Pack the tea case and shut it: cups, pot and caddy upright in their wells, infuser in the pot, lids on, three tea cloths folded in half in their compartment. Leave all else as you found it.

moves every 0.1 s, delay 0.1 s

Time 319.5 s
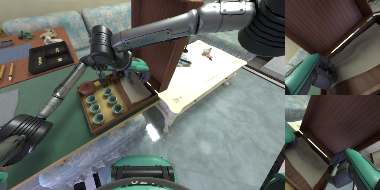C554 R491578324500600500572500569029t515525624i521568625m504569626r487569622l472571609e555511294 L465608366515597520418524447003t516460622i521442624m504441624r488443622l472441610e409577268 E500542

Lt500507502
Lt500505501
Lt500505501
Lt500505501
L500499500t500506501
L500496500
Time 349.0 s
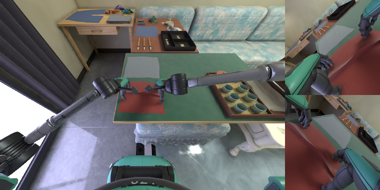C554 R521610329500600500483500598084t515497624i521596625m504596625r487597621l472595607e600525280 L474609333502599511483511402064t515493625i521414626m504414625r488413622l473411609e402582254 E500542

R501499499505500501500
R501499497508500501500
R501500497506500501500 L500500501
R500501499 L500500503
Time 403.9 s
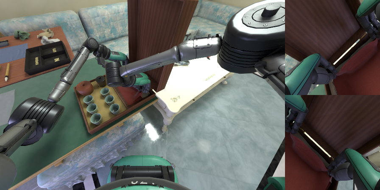C554 R496599330510599507571488569000t515540625i521552626m504550626r488547622l472549610e551522296 L471599370515598510410518460000t512455624i521445627m504442624r487451621l473450609e419571279 E500542

R508507505502500497500 L507506505502500498500
R508506505502500498500 L508506505502500497500
R507506504502500498500 L508506505
R507505504501500498500 L507505504501500498500
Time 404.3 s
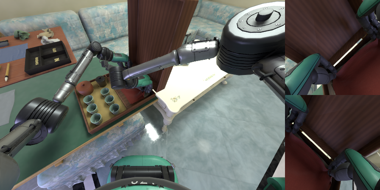C554 R499602332514599510570483569000t515540625i521552626m504550626r488547622l472549610e551523296 L474602372519597513411522460000t512455624i521445627m504442624r487451621l473450609e421572279 E500542

R504503502501500498500 L505503502
hold
hold
hold
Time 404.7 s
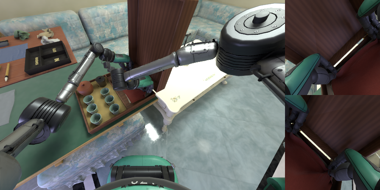C554 R501603333516598511570481569000t515540625i521552626m504550626r488547622l472549610e551524296 L476603373520597513411524461000t512455624i521445627m504442624r487451621l473450609e423572280 E500542

hold
R500501500 L500501500
R500503500t502520492m501495497 L499503500l500499500
Rt502513495i500493497m500500498r499505500l499504500 Lt504490496i499510496m500499499r500496501l499496500
Rt501499498i500504499m500508499r499514501l499511500 Lt503505499i500498498m500495500r500488501l498491501
Rt500489499i500512500m500513500r500516500l499519501 Lt503515500i500488500m500493501r500484500l499485500
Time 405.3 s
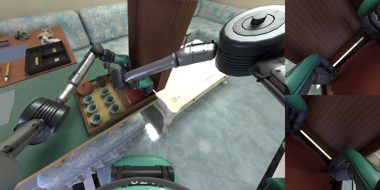C554 R501604333516598511570481569000t515540625i521553626m504551626r488547622l472550609e551524296 L476604373520597513411524460000t512456624i521445627m504442624r487451621l473449609e423572280 E500542

Rt500487500i500515500m500514500r501511500l501514500 Lt503517501i500486500m500493502l500488500
Ri500510500m500509501r501508499l501507499 Lt502515500i499490499
Ri500503499m500503500l501503499 Lt500506500i500498499m500499500l501496500
Rt500499500 Lt500501500
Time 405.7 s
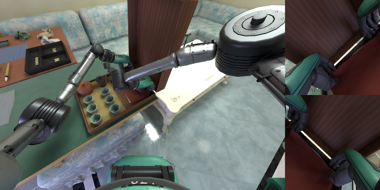C554 R501604333516598511570481569021t515529624i521566626m504565625r488563622l472566610e551524296 L476604373520597513411524461022t515471624i521433626m504435625r487435621l472434610e423572280 E500542

hold
Li500501500
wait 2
R501496500 L500496500
R501492500 L501492500
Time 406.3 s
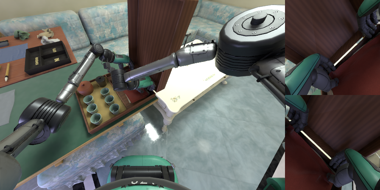C554 R501604333516598511570481569022t515528624i521565625m504565625r488566621l472568609e551524296 L476604373520597513411524461022t515472624i521435625m504435625r487435621l472432610e423572280 E500542

R501490501 L501490500
R501491501 L500491499
R500491500 L499491499
R498490499 L498489499
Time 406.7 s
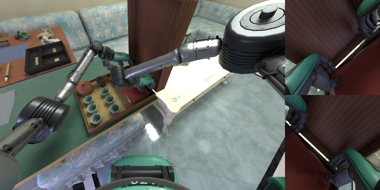C554 R501600334516598511570481569022t515528624i521565625m504565625r488566621l472568609e552522296 L476600373520597513411524461022t515472624i521435625m504435625r487435621l472432610e423571280 E500542

R496486497499500502500 L495486497499500502500
R493483495498500503500t500497500i500503500m500503500r500503500l500503500 L492483494497500504500t500503500i500497500m500497500r500497500l500497500
R491481493497500504500t500491500i500509500m500509500r500508500l500508500 L490482492497500505500t500508500i500492500m500491500r500491500l500491500
R489481492497500504500t500489500i500511500m500511500r500511500l500511500 L488482492497500505500t500511500i500489500m500489500r500489500l500489500
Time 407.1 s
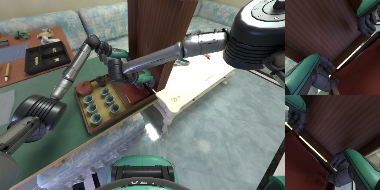C554 R499594332513599509571484569025t515527624i521567625m504567625r488568621l472570609e553519296 L473594371516598511410519460025t515473624i521433625m504433625r487433621l472431610e421569281 E500542

R489482493497500504500 L488482492497500505500
R489482493497500504500 L488482493496500505500
R489482493498500504500 L489483492496500505500
R489482492498500504500 L489482492497500505500
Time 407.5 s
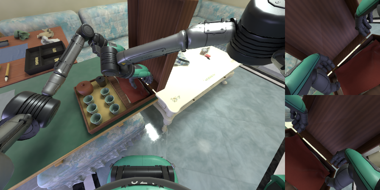C554 R494588329508600505571491570044t515518624i521577625m504576625r488577621l472579609e553516295 L468587368510599507409512459044t515483624i521423625m504424625r487423621l472421610e417566281 E500542

R489482492497500504500 L488482492497500505500
R489482492497500503500 L489483493497500504500
R491485494498500503500 L491486494497500504500
R493488495498500503500 L492489495497500503500
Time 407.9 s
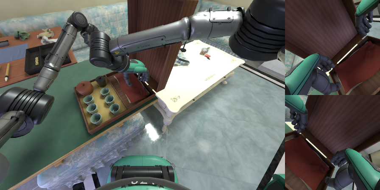C554 R490580326502600502572497570045t515517624i521577625m504577625r488578621l472580609e553513294 L463580365503600503409504459045t515483624i521423625m504423625r487423621l472421610e415562282 E500542

R496493497 L496493497
hold
hold
hold
B499502502
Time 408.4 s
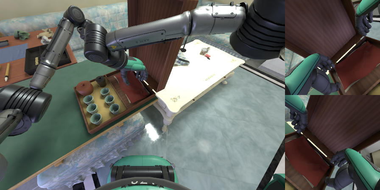C554 R487577324500600500572500570045t515517624i521577625m504577625r488578621l472580609e552512294 L461577363500600500409500459045t515483624i521423625m504423625r487423621l472421610e414560283 E500542

B496508508
B492516516
B488525524
B484532531
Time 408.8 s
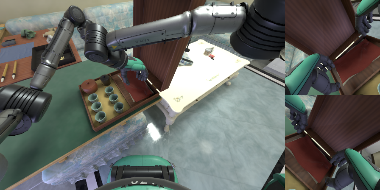C555 R487577324499600500572501570045t515517624i521577625m504577625r488578621l472580609e551512294 L461577363500600500409500459045t515483624i521423625m504423625r487423621l472421610e413560282 E500542

B481538537
B478542541
B477544544
B476545544
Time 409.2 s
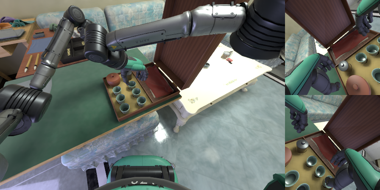C555 R487577324500600500572500570045t515517624i521577625m504577625r488578621l472580609e556512294 L461577363500600500409500459045t515483624i521423625m504423625r487423621l472421610e418560285 E500542

B477544544
B479541541
B481537537
B484531531
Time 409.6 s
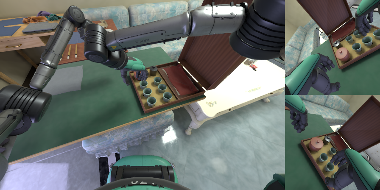C554 R488577324500600500572500570045t515517624i521577625m504577625r488578621l472580609e556513295 L461577363501600500409501459045t515483624i521423625m504423625r487423621l472421610e418560285 E500542

B488524524
B492516516
L503500501500500501500 B496508507
B500506504
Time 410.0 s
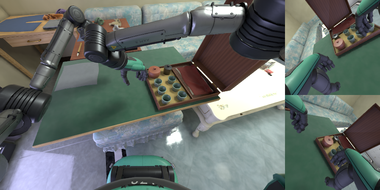C554 R488577324500600500572500570045t515517624i521577625m504577625r488578621l472580609e553513295 L461577363501600500409501459045t515483624i521423625m504423625r487423621l472421610e415560283 E500542

B502513508
B503526514
B503538520
B503547526
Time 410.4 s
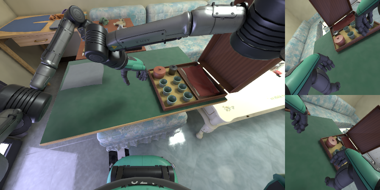C554 R487577324499600500572501570045t515517624i521577625m504577625r488578621l472580609e554512293 L461577363499600500409499459045t515483624i521423625m504423625r487423621l472421610e415560283 E500542

B503554530
B504558533
B504560534
L499500499 B504560534
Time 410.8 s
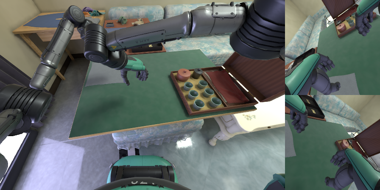C554 R487577324500600500572500570045t515517624i521577625m504577625r488578621l472580609e557513293 L461577363500600500409500459045t515483624i521423625m504423625r487423621l472421610e418560284 E500542

B504558533
B504553530
B503547526
B503538522
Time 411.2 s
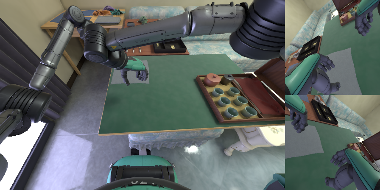C554 R488577324500600500572500570045t515517624i521577625m504577625r488578621l472580609e557512293 L461577363500600500409500459045t515483624i521423625m504423625r487423621l472421610e418560283 E500542

B502527516
B502516509
hold
hold
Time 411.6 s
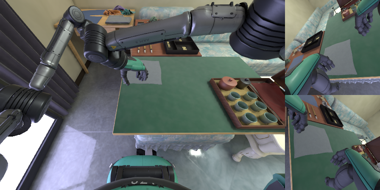C554 R488577324500600500572500570045t515517624i521577625m504577625r488578621l472580609e554513294 L461577363500600500409500459045t515483624i521423625m504423625r487423621l472421610e415560283 E500542

hold
hold
hold
hold
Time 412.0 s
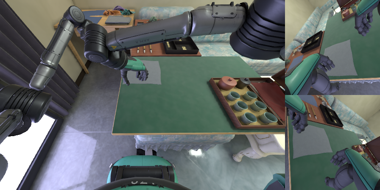C554 R487577324500600500572500570045t515517624i521577625m504577625r488578621l472580609e552512294 L461577363500600500409500459045t515483624i521423625m504423625r487423621l472421610e414560283 E500542

hold
hold
hold
hold
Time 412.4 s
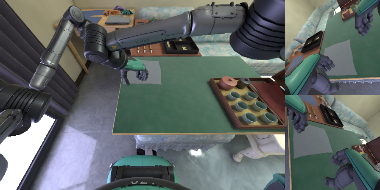C554 R487577324500600500572500570045t515517624i521577625m504577625r488578621l472580609e552513294 L461577363500600500409500459045t515483624i521423625m504423625r487423621l472421610e414560283 E500542

R506501506500496500500i500499500r500499500l500499500 L501501503500497500500t500499500i500501500
R512503513500492500500t500501500m500499500 L503502506500493500500t500498500r500501500l500501500
R517504518500490500500 L505503508500490500500t500499500m500501500
R519504520500490500500t500502500i500498500m500498500r500498500l501498500 L505504509500489500500t500499500i500502500m500502500r500502500
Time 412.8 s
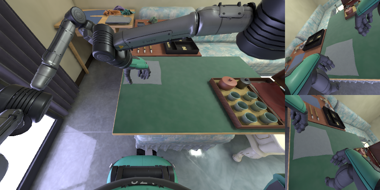C554 R490578327500600500568500574044t515517624i521576625m504577625r488577621l472579609e556512294 L462577364500600500411500454044t515482624i521424625m504423625r487423621l472421610e414560283 E500542

R518504521500489500500t501504500 L504505509500489500500t500496500i500502500m500501500l500501500
R518504521501489500500t500502500m500498500l500498500 L504504509500489500500t500498500m500502500
R518504522501489500500t500503500i500499500r500499500l500499500 L505504508500489500500t500495500i500502500l500502500
R518504522500489500500t500507499i500496500m500497500r500498500l500499500 L506504508501489500500t499500500m500502500r500501500l500501500
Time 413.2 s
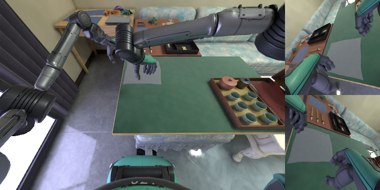C554 R498580337500600500553500585039t515520624i521574625m504574625r488575621l472577609e565513293 L464580369500600499421500439039t515480624i521426625m504425625r487425621l472422610e416561283 E500542

R518504522500489500500t500501500i500500501m500499500l500499500 L506505508501489500500t500497500i500502500m500501500l500502500
R517504522501489500500t500505499i500497500m500498499l500498500 L506504508500489500500t500501500m500502500r500502500
R517504522501489500500t500497501i501500500m500499500 L506504508500489500500l500502500
R516504522500489500500t500498500i500498499r500499500l500498500 L506503508501489500500t500500499i500501500r500502500
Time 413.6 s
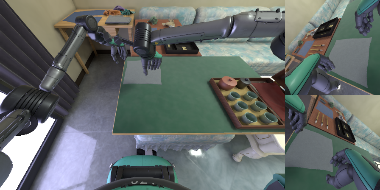C554 R506582347500600500538500592033t515525624i521572625m504572625r488573621l472575609e573514292 L466582372500600500432500427035t515478624i521428625m504427625r487426621l472424610e418562284 E500542

R516504523500489500500 L507504507500489500500t500499500
R516505523501489500500i500501500r500498500 L508504506500489500500t501500500r500502500l500502500
R516504524501489500500t500505499i500499500m500499499l500499500 L508504506500489501500t500496500i500502500m500501500
R515504524500489500500t500501501i500500501m500498500l500498500 L508504506501489501500t500499500m500502500
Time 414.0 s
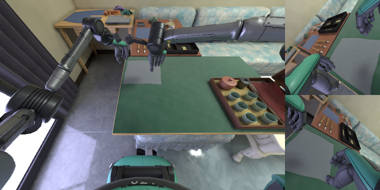C554 R512584356500600500524500597034t515522624i521571625m504572625r488572621l472574609e580516291 L469583375500600500444500417035t515478624i521429625m504428625r487428621l472426610e420563284 E500542

R514504523500489500500t500502500m500499500r500499500 L508504507501489500500t500497500m500501500
R514505522501489500500t501506499i500497500m500498500r500498500 L508505506500489500500t500492498i500504499m500502499r500501500l500502500
R513506522501489501500t500501500i500498500m501500500 L508506505500489500500t500499500i500501500m501500500
R511508521500490501500t500505499i500496499m500498500 L507507504500489500500t500495499i500504499m500502500
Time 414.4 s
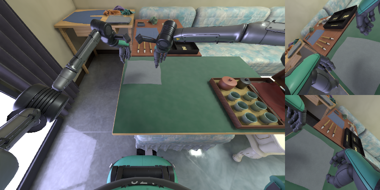C554 R518586367500600500506500600028t515527624i521570625m504570625r488570621l472572609e583519290 L473586378500600500460500408026t515472623i521432625m504430625r487430621l472428610e424563285 E500542

R508509519500491500500t500497501i500499500m500499500 L506510504500491500500t500502501i500499501m500499501
R506510516501493500500i500501500 L505511504500493500500t500503501m500501501
R504512512501495500500t500497501i500501500 L503512503500494500500
R503513510500495500500 L502512503501495500500i500499500m500501500
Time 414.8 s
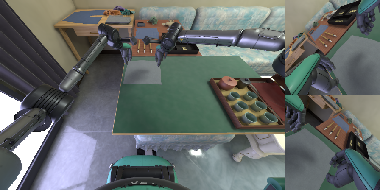C554 R521590375500600500494500600027t515526624i521568625m504569625r488569621l472572609e583523290 L475590380500600500471500404027t515473624i521432626m504430625r487430621l472429610e427564286 E500542

R502513509500496500500 L501514502501496500500
R501513509501496500500 L501515502500496500500
R501514508501496500500 L501514502500496500500
R501514507500496500500 L501513501500496500500
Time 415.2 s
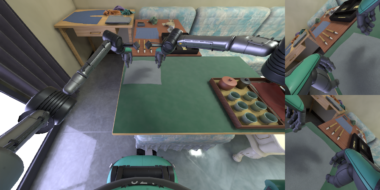C554 R522596379500600500487500599029t515525625i521569625m504569625r488569621l472572609e581527292 L475596382500600500478500402029t515475625i521431626m504431626r487430621l472429610e429566285 E500542

R501513507500497500500 L500513501500496500500
R501511506501497500500 L500511501500497500500
R500507503 L500507500
R500502501
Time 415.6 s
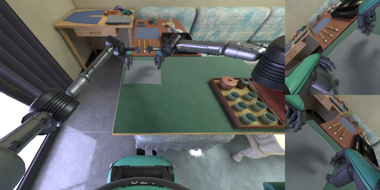C554 R522601382500600500482500598029t515525625i521569625m504569625r488569621l472572609e579531292 L476601382500600500483500401029t515475625i521431626m504431625r487430621l472429610e431568285 E500542

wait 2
L500499500
hold
R500502500 L500501501
R500505499 L500505502
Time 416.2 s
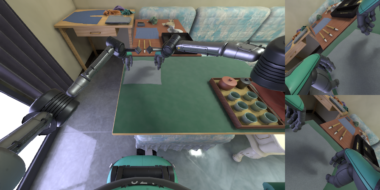C554 R522602382500600500482500598029t515525625i521569625m504569625r488569621l472572609e578532293 L475602382500600500483500401029t515475625i521431626m504431625r487430621l472429610e431568285 E500542

R500508499 L499507502
R500509500 L499508503
R500510500 L499509503
R500509500 L500509503
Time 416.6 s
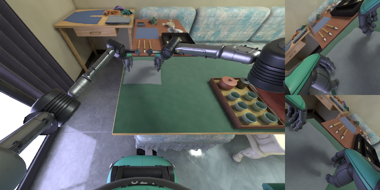C554 R522606382500600500482500598029t515525625i521569625m504569625r488569621l472572609e578533293 L475605383500600500483500401029t515475625i521431626m504431625r487430621l472429610e432568285 E500542

R500508499 L500508503
R500507499 L500506502
R500506499 L500505501
R500505500 L500505500
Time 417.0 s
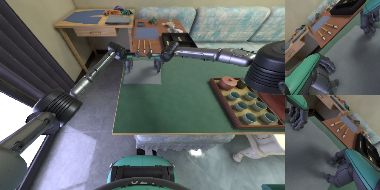C554 R522609382500600500482500598029t515525625i521569625m504569625r488569621l472572609e577535293 L475609385500600500483500401029t515475625i521431626m504431625r487430621l472429610e433568285 E500542

R500503500 L500503499
L500502499
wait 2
R500501499t500505500i500496500m500495500r500496500l500495500 L500501499t500495500i500506500m500505500r500505500l501505500
L500501498
